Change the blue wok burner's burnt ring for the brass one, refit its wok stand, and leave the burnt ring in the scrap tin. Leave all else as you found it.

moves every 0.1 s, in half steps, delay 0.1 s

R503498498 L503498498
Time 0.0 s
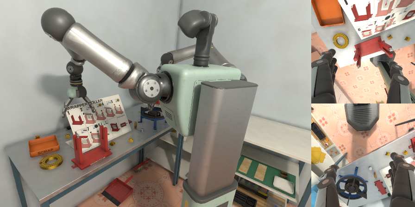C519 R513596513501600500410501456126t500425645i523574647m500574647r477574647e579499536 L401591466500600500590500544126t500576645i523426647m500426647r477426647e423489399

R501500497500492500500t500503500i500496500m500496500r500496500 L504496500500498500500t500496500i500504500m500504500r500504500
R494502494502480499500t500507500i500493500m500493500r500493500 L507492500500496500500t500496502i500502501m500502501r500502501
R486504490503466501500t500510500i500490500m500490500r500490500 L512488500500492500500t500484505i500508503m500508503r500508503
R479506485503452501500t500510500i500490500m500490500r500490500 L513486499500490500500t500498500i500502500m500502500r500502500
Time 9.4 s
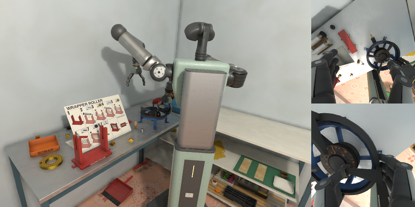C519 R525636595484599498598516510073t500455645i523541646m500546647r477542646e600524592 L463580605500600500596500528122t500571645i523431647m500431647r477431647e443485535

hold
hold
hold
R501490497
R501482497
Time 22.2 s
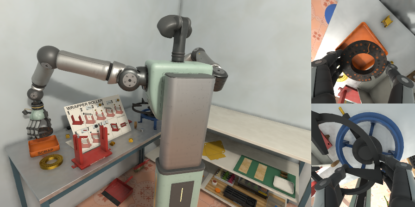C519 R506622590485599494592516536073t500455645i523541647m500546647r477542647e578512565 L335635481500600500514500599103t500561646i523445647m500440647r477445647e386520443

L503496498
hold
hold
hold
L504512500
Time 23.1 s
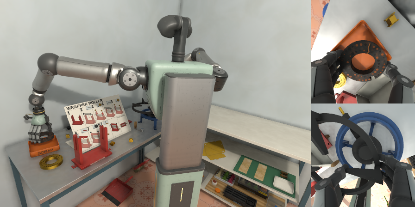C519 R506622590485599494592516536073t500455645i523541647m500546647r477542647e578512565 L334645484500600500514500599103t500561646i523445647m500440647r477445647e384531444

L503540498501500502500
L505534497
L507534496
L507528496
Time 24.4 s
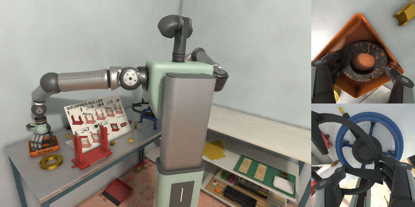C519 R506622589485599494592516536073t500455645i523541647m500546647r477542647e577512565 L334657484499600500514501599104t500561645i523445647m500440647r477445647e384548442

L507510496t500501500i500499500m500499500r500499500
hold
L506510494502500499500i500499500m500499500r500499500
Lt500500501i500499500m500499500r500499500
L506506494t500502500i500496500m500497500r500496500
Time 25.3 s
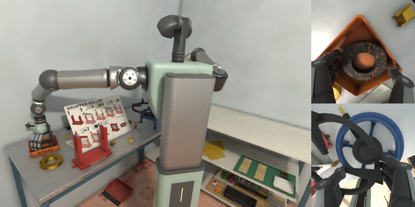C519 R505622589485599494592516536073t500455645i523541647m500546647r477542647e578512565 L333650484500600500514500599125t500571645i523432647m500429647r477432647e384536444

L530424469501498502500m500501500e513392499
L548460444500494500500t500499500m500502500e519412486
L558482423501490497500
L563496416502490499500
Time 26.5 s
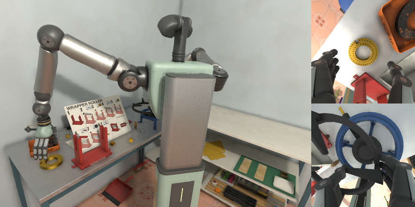C519 R506622589485599494592516536073t500455645i523541647m500546647r477542647e577512565 L365640445500600500498500600123t500571645i523431647m500431647r477431647e397499431

L506498494
hold
hold
L503512501
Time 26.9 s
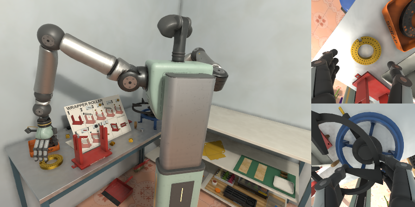C519 R506622590485599494592516536073t500455645i523541647m500546647r477542647e578512565 L365640445500600500498500600123t500571645i523431647m500431647r477431647e397499431

Rm500477497 L500528504
L500542507
L500548507
L502546503
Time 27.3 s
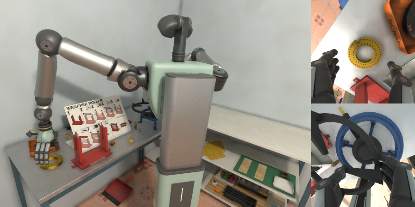C519 R506622590485599494592516536073t500455645i523541647m500546647r477542647e578512565 L365650447500600500498500600123t500571645i523431647m500431647r477431647e393506432

L504542500
L503534498
L503524498
L502514499
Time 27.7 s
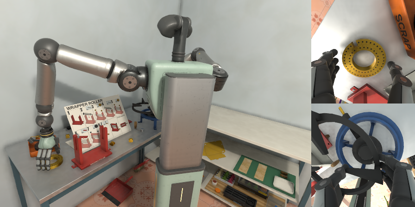C519 R506622590485599494592516536073t500455645i523541647m500546647r477542647e578512565 L365656447500600500498500600123t500571645i523431647m500431647r477431647e390513433

hold
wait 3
Lt500498500i500502500m500502500r500502500
Lt500495500i500505500m500505500r500505500
Lt500492500i500508500m500508500r500508500
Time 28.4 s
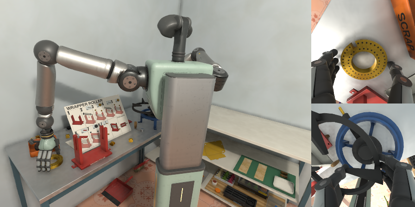C519 R506622590485599494592516536073t500455645i523541647m500546647r477542647e578512565 L365657447500600500498500600116t500568645i523434647m500434647r477435647e390514433

Lt500490500i500510500m500510500r500510500
Lt500491500i500510500m500511500r500510500
Lt500497502i500501501m500502501r500501501
L502498496t500484504i500505502m500509503r500505502
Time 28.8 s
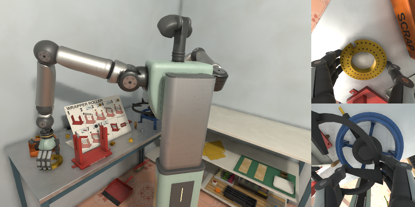C519 R506622590485599494592516536073t500455645i523541647m500546647r477542647e578512565 L365657447500600500498500600108t500564645i523441647m500438647r477442647e390514433

Lt500468503i500512502m500516503r500512502
L503498498t500465501i500516501m500519502r500515501
L503492498t500464498i500520500m500524501r500517500
L503482498m500525501r500518500
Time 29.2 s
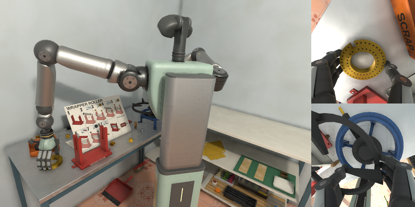C519 R506622590485599494592516536073t500455645i523541647m500546647r477542647e578512565 L365657447500600500498500600105t500561646i523442647m500439647r477444648e390513433

L502466499
L503450498m500523501r500516500e517464489
L506420501
L509396506500496500500
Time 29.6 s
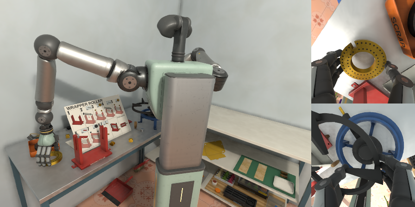C519 R506622590485599494592516536073t500455645i523541647m500546647r477542647e578512565 L365644447499600500498500600105t500562646i523443647m500439647r477445648e395504431

L517382515500476500500
L525376525500456500500
L531376527500450500500
L533378529500450500500
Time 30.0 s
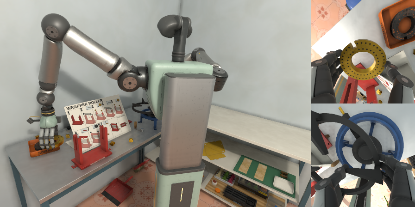C519 R506622590485599494592516536073t500455645i523541647m500546647r477542647e578512565 L370621452499600500472500596105t500561646i523443647m500439647r477445648e408485428

L538380535502448499500e570444472
L544386541501446497500e561476443
L554392551500448500500e545508425
L561406559500454500500e517534430
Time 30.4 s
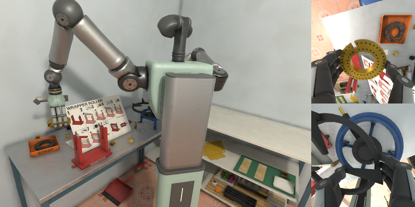C519 R506622590485599494592516536073t500455645i523541647m500546647r477542647e577512565 L379596461500600500437500578105t500561646i523443647m500439647r477445648e423478416

L567424573500456500500e481556448
L571444587500456500500e445568480
L570462600500452500500e429550523
L568474608502450499500e428526562
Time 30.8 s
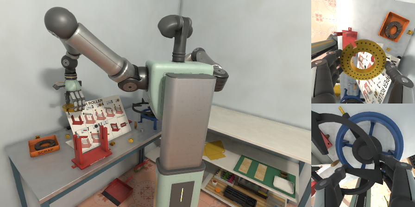C519 R506622589485599494592516536073t500455645i523541647m500546647r477542647e577512565 L396583482499600500412499547105t500561646i523443647m500439647r477445648e415489411

L562488603501454497500e436508583
L553494592502460499500e461484588
L541496569502470499500e480480574
L529496543502480499500
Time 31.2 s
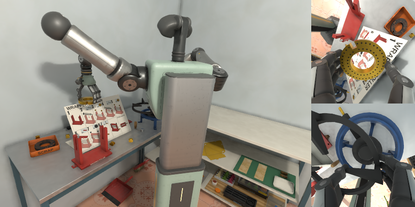C519 R506622590485599494592516536073t500455645i523541647m500546647r477542647e577512565 L405582501499600499403500523105t500561646i523443647m500439647r477445648e406487427

L516496521502490499500
hold
hold
L503496498
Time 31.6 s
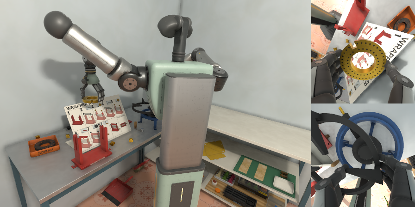C519 R506622589485599494592516536073t500455645i523541647m500546647r477542647e577512565 L406582502500600499402500520105t500561646i523443647m500439647r477445648e405487430

L504496500
hold
hold
hold
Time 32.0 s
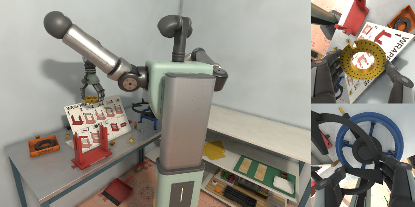C519 R506622590485599494592516536073t500455645i523541647m500546647r477542647e578512565 L406582503500600500402500520105t500561646i523443647m500439647r477445648e405487431

B502498498
B509491491
B518481482
B527471473
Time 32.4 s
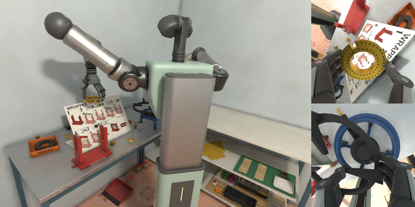C519 R514621595485599495593515533073t500455645i523541647m500546647r477542647e583512568 L411582512500600500403500524105t500561646i523443647m500439647r477445648e408487439

B534463466
B539457460
B541456459
B541455458
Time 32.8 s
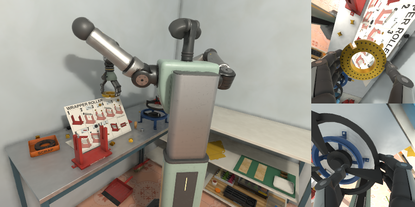C519 R548623619484599496596516521073t500455645i523541647m500546647r477542647e611512581 L436582549500600499406500535105t500561646i523443647m500439647r477445648e421487473

B538459461
B533463465
B526472473
B518480480
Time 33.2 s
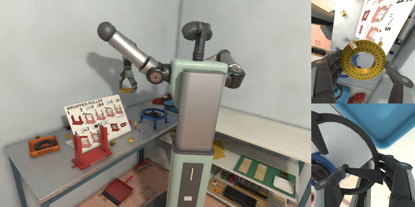C519 R575622632484599498598516511073t500455645i523541647m500546647r477542647e636512590 L457582573500600499410500544105t500561646i523443647m500439647r477445648e436488501

B509491490
hold
hold
hold
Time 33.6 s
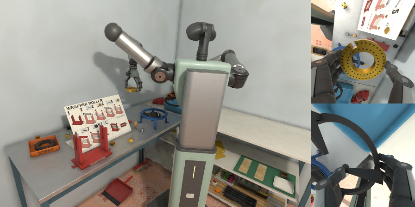C519 R577622632484599498598516511073t500455645i523541647m500546647r477542647e640512591 L458582574500600500411500545105t500561646i523443647m500439647r477445648e439487505

hold
hold
hold
hold
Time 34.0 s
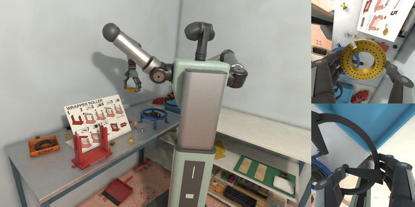C519 R578623633484599498598516510073t500455645i523541647m500546647r477542647e640512591 L459582576500600499411500545105t500561646i523443647m500439647r477445648e438487506

hold
hold
L515508505500492500500
L533524519500484500500
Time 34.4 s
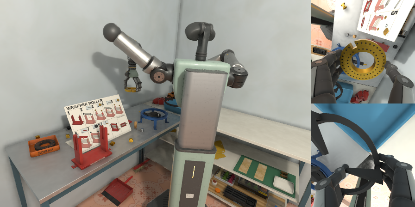C519 R577622633484599498598516511073t500455645i523541647m500546647r477542647e640512591 L460584576500600500409500541105t500561646i523443647m500439647r477445648e438488507

L554542533500474500500
L566552541501466502500
L580562542501460502500
R502492496 L587566537502456499500
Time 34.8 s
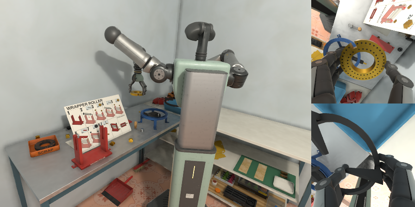C519 R577622633484599498598516511073t500455645i523541647m500546647r477542647e640512591 L472594585499600499402499520105t500561646i523443647m500439647r477445648e437491527

L593568531502454499500
L593568524503456501500
L594572519503456501500
L591576516502458499500
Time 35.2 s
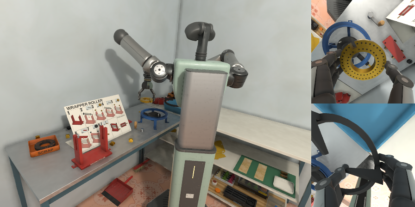C519 R577622633484599498598516511073t500455645i523541647m500546647r477542647e640512591 L492611591499600500401499486105t500561646i523443647m500439647r477445648e447492554

L576580511502462499500e548552607
L556576507502468499500e535562586
L530558502502482499500
L511538498
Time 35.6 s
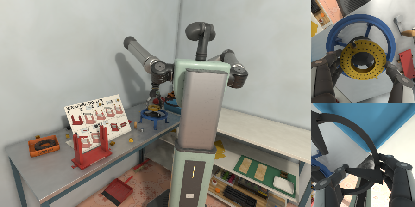C519 R577622633484599498598516511073t500455645i523541647m500546647r477542647e640512591 L505627594499600499407499464105t500561646i523443647m500439647r477445648e456502573

L502520496
hold
L501498497
hold
